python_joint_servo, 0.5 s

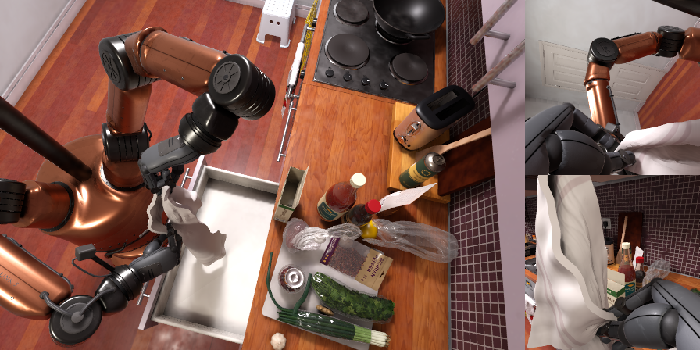R joints -53 37 -33 83 -114 -77 141, 363 185 1211, -69 39 -61, 47 88 4, 0, tips 13 40 104, 23 41 105, 4 39 106, -11 38 102. L joints -11 3 -22 62 41 113 -112, 345 226 1369, 33 -35 -87, 36 90 -23, 0, tips 17 -33 105, 14 -46 106, 5 -38 53, -9 -36 47. Torso joints 95. Camera 549 261 1833, -29 24 -93, 52 85 6
right.servo_j([-0.919, 0.648, -0.577, 1.444, -1.997, -1.348, 2.458])
right.gripper.move(0.000)
right.move_thumb(0.013, 0.040, 0.104)
right.move_index(0.023, 0.041, 0.105)
right.move_middle(0.004, 0.039, 0.106)
right.move_ring(-0.011, 0.038, 0.102)
left.servo_j([-0.190, 0.050, -0.386, 1.088, 0.710, 1.980, -1.963])
left.gripper.move(0.000)
left.move_thumb(0.017, -0.033, 0.105)
left.move_index(0.014, -0.046, 0.106)
left.move_middle(0.005, -0.038, 0.053)
left.move_ring(-0.009, -0.036, 0.047)
torso.move(0.095)

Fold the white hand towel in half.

right.move_thumb(0.014, 0.058, 0.096)
right.move_index(0.017, 0.031, 0.100)
right.move_middle(0.004, 0.034, 0.103)
left.move_thumb(0.015, -0.052, 0.097)
left.move_index(0.017, -0.025, 0.097)
